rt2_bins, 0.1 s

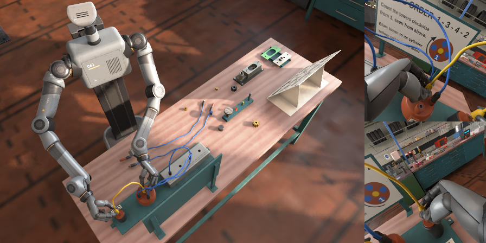R 791 -258 992, 43 78 -45, 88 -48 1, 8, tips 14 30 124, 24 56 126, 6 55 124, -14 43 56. L 758 -80 989, 59 -66 -47, -74 -67 1, 9, tips 15 -29 124, 24 -55 126, 6 -54 124, -14 -43 56. Base. Camera 1266 -106 2282, -50 24 -83, 47 88 -3

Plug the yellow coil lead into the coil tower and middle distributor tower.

0 128 128 126 128 128 128 255 128 128 128 128 128 128 128 128 128 128 128 128 128 128 127 128 128 128 255 128 128 128 128 128 128 128 128 128 128 128 128 128 128 128
